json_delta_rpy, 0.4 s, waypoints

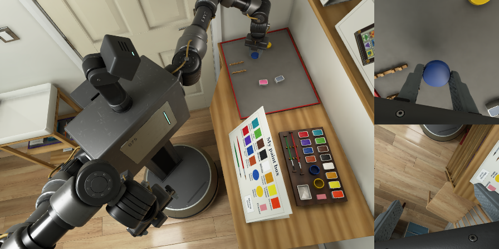R 353 -154 491, 0 0 -100, 0 100 0, 110. L 66 728 72, 0 0 -100, 95 31 0, 40. Base. Camera 533 -78 1178, -39 21 -90, 73 67 -16

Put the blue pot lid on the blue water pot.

{"right": {"position": {"x": 1.1, "y": -0.2, "z": -0.3}}, "left": {"position": {"x": 139.1, "y": -41.2, "z": 20.5}, "rotation": {"roll": 0.1, "pitch": 0.1, "yaw": 12.3}, "grip": 0.31}, "base": {"forward": 0.2, "left": 0.0, "turn_left": 0.0}}
